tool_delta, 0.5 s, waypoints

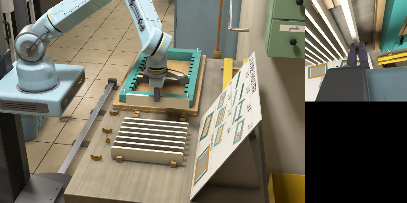R 17 670 1274, 2 100 9, 17 -10 98, 7. Base. Camera 773, 0 47 88, 100 0 0

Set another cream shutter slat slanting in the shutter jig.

R521664508434501500493 B500500500
